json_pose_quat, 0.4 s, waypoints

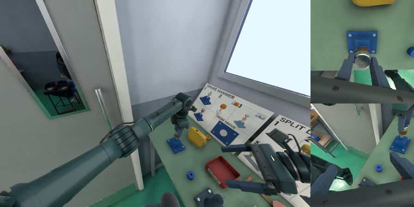R 312 -204 243, 20 82 -54, 95 -29 -9, 110. L 534 -73 130, 0 -1 -100, -95 -30 0, 32. Base. Camera 118 10 590, 83 9 -55, 11 -99 0
{"right": {"position": [0.312, -0.204, 0.243], "rotation": [0.316, -0.719, -0.504, -0.361], "gripper": 0.110}, "left": {"position": [0.534, -0.073, 0.130], "rotation": [0.002, 0.807, -0.591, 0.003], "gripper": 0.032}, "base": [0.000, 0.000, 0.000]}

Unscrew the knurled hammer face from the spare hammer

{"left": {"position": [0.534, -0.074, 0.131], "rotation": [0.001, 0.637, -0.771, 0.004], "gripper": 0.049}}
